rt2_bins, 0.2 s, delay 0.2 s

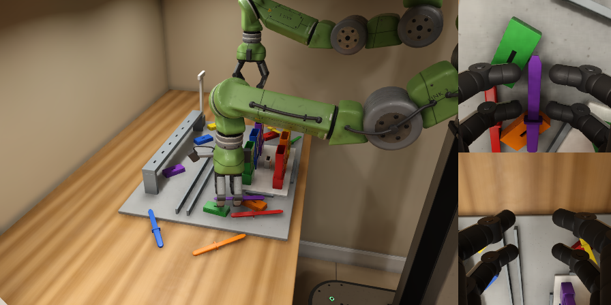R 508 -303 140, 0 0 -100, -100 0 0, 32, tips 18 -24 147, 18 24 146, -18 24 147, -18 -24 147. L 471 184 27, 4 2 -100, 32 -95 -1, 21, tips 18 19 131, 18 -19 131, -18 -18 131, -18 18 131. Base. Camera 297 865 549, 21 -85 -49, -97 -24 0

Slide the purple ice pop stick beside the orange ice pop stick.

0 128 128 128 128 128 128 189 128 128 128 128 128 128 128 128 128 128 128 128 128 128 128 128 128 128 219 128 126 128 128 130 128 128 130 128 128 126 128 128 128 128
